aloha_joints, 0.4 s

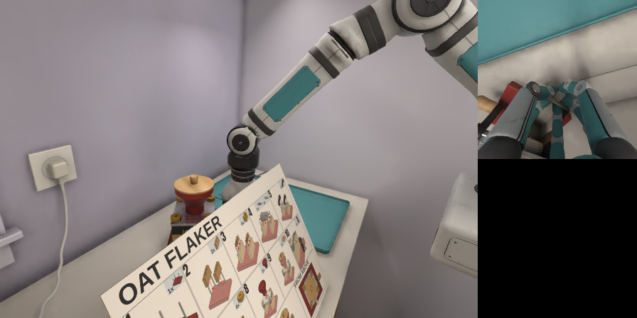R joints -28 42 96 -1 42 -91, 557 267 834, 0 -1 -100, -50 87 -1, 14, tips 0 -13 146, 17 -6 147, 9 12 146, -10 14 146, -16 -5 146. Torso joints 661. Base. Camera 166 722 1259, 62 -70 -36, -73 -68 4
[-0.497, 0.736, 1.679, -0.016, 0.729, -1.586, 0.09, 0.000, -0.013, 0.146, 0.017, -0.006, 0.147, 0.009, 0.012, 0.146, -0.010, 0.014, 0.146, -0.016, -0.005, 0.146, 0.661, 0.000, 0.000, 0.000]

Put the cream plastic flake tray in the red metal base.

[-0.502, 0.759, 1.641, -0.015, 0.743, -1.582, 0.00, 0.000, -0.003, 0.140, 0.000, -0.001, 0.138, 0.001, -0.001, 0.137, 0.000, 0.006, 0.139, -0.003, -0.006, 0.139, 0.661, 0.000, 0.000, 0.000]
